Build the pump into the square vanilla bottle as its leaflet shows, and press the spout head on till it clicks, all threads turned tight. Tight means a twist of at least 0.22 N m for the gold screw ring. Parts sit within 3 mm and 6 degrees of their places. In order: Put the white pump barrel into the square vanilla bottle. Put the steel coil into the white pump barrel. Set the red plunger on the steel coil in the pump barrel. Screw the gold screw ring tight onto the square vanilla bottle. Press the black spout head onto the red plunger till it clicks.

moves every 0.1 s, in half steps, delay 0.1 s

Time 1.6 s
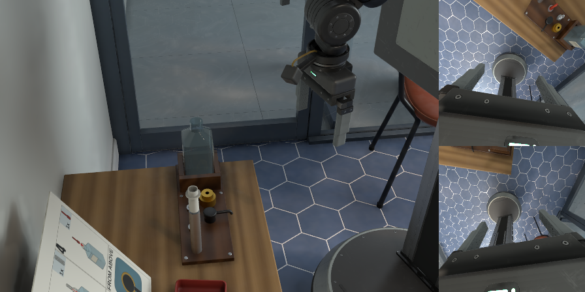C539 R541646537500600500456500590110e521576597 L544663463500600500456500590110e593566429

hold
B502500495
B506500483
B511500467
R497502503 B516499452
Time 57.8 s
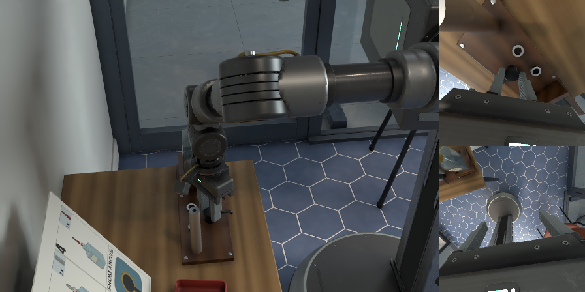C539 R534646571500600500496500600110e540576634 L492735476500600500437500578028e512624434

hold
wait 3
L500484500
L499464502
L498438506
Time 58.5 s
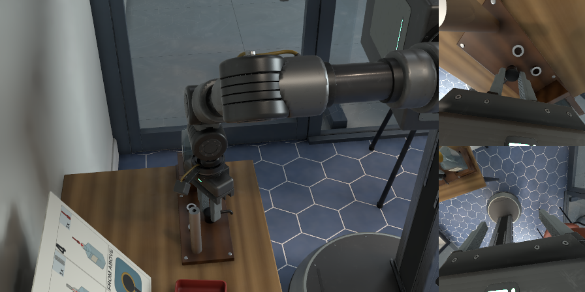C539 R534646571500600500496500600110e540576634 L492733476500600500437500578028e512622434

L498422512500502500500
L498406520500504500500
L495398530500506500500
L492396539500506500500
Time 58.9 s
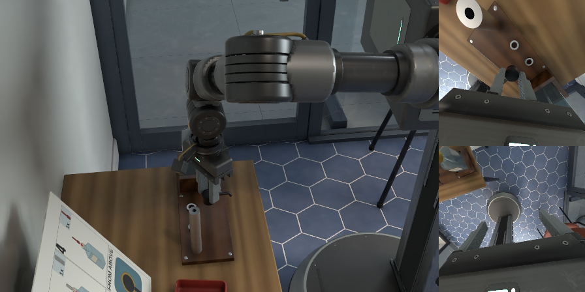C539 R534646571500600500496500600110e540576634 L491717479500600500438499579028e514610434

L491398548500506500500
L489402555499506497500
L489406561499508497500e516434555
L486410565500508500500
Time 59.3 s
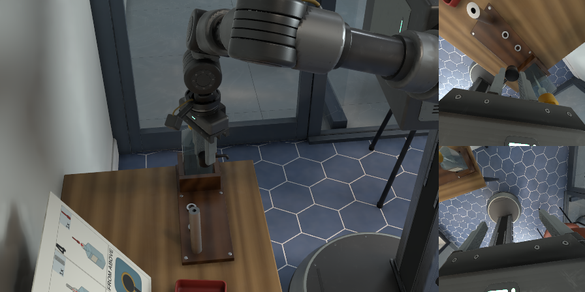C539 R534646571500600500496500600110e540576634 L489697489500600500442500581028e517597442

L487414565500506500500
L489424561500504500500
L488432557500504500500
L488444551
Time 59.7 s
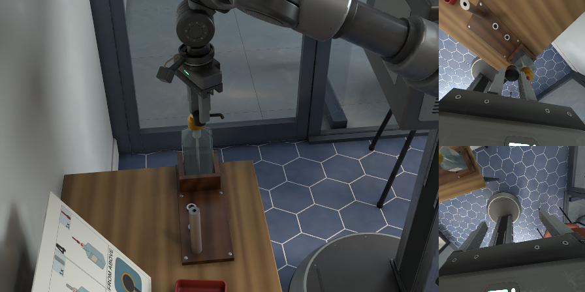C539 R534646571500600500496500600110e540576634 L487681501500600500445500583028e520588454

L490456543
L493474534
L494490525
L496504513
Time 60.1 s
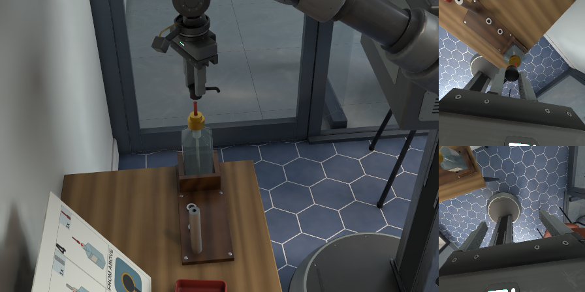C539 R534646571500600500496500600110e540576634 L485673509500600500446500584028e522585461

L498512506
L500512500
L500508500
L501506498
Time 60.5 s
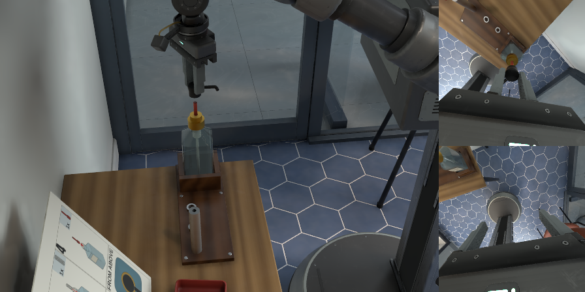C539 R534646571500600500496500600110e540576634 L485675511500600500446500584028e521586462

hold
hold
L500500500
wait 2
L500506500
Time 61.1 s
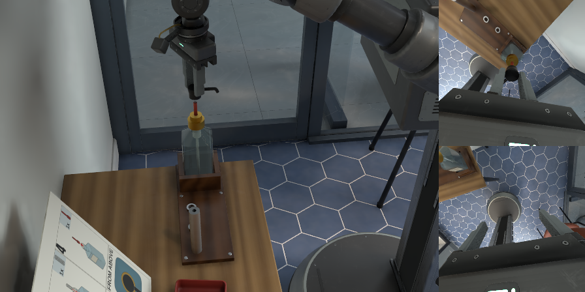C539 R534646571500600500496500600110e540576634 L485675511500600500446500584028e521587462

L500512500501502498500
L500516500
L500514500
L500512500
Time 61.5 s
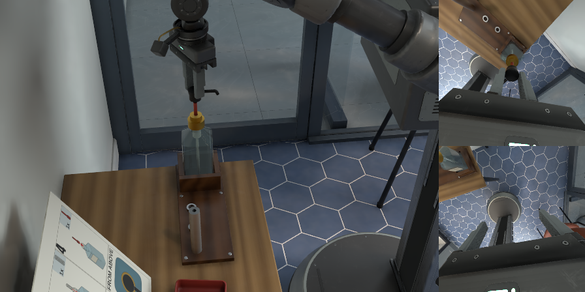C539 R534646571500600500496500600110e540576634 L485678511501600500446500584028e520588462

L500512500
L500512500
L500512500
L500514500
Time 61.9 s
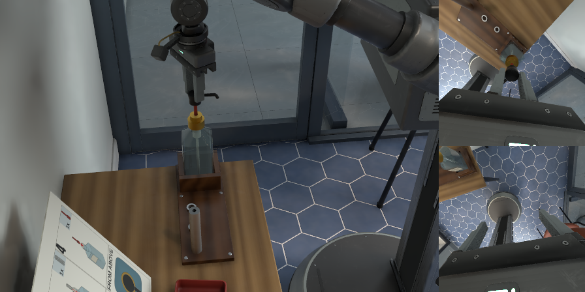C539 R534646571500600500496500600110e540576634 L485680511501600500446500584028e519589462

L501516498
L501518498
L501520498
L500520500
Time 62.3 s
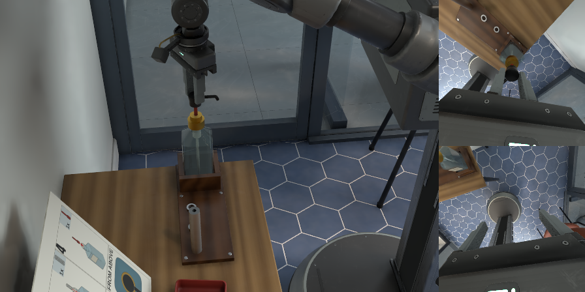C539 R535646571500600500496500600110e539576634 L485681511500600500446500584028e519591462

hold
hold
hold
L501506498
L501500498
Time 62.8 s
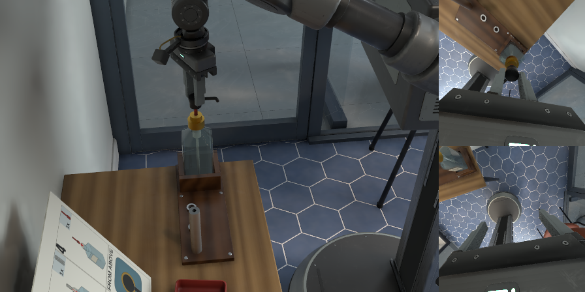C539 R535646571500600500496500600110e540576634 L485682511500600500446500584028e519591462

L500496500
L500494500
L500494500
hold
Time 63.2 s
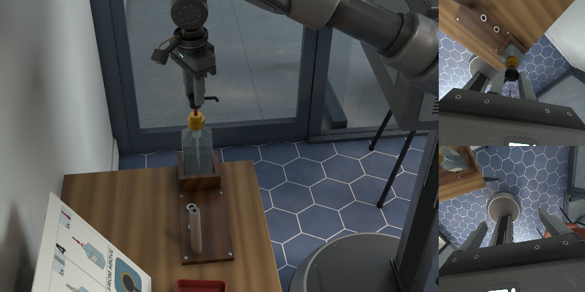C539 R534646571500600500496500600110e540576634 L485681511501600500447500585028e519590462

hold
hold
L500500500
L500502500500500500516
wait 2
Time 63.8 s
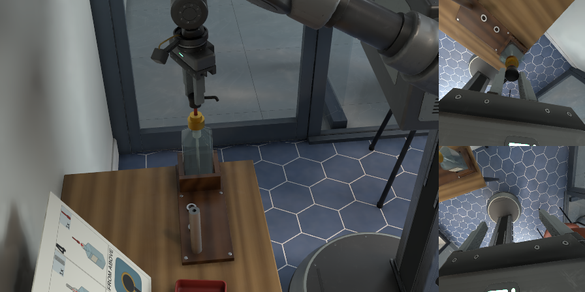C539 R534646571500600500496500600110e540576634 L485681511501600500446500584029e519590462

hold
L500498500
L502482501
L503460499
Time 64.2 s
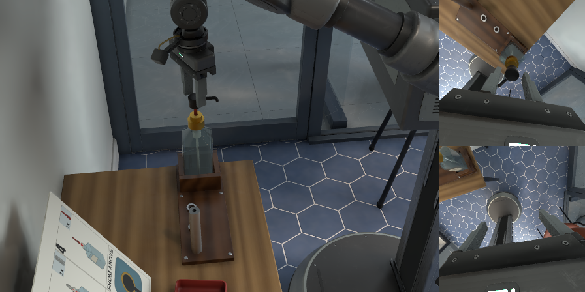C539 R534646571500600500496500600110e540576634 L485681511501600500446500584044e519590462

L504436499
L506420500
L510414501
L512414502
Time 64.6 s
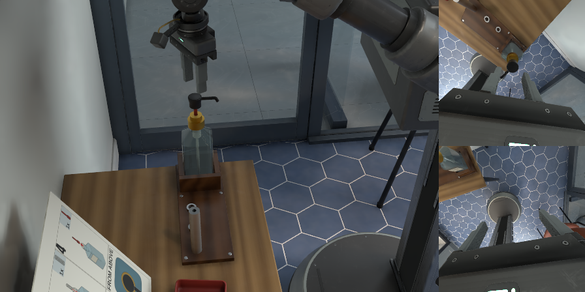C539 R534646571500600500496500600110e540576634 L486668511501600500447500585044e524581462

L512426502
L512440502
L508456501
L506470500500500500500
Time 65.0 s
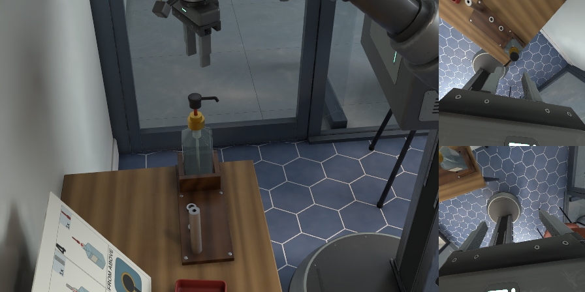C539 R534646571500600500496500600110e540576634 L488654511501600500447500584044e530574463

L503484499
hold
hold
hold
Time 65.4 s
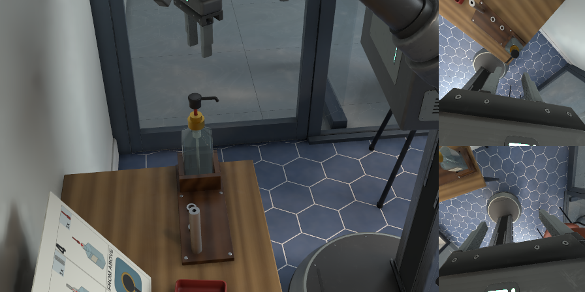C539 R534646571500600500496500600110e540576634 L488651511501600501447500585044e531573463

hold
hold
hold
hold
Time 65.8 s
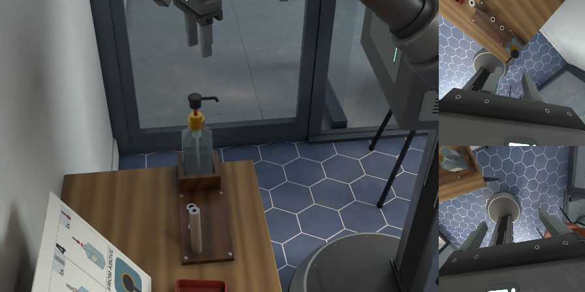C539 R534646571500600500496500600110e540576634 L488651511501600500447500584044e531573463

hold
hold
hold
hold
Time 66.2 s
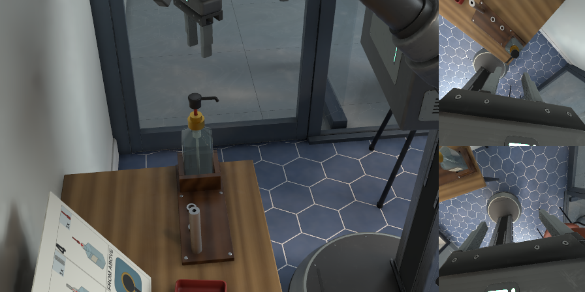C539 R534646571500600500496500600110e540576634 L488651511501600500447500584044e531573463

done
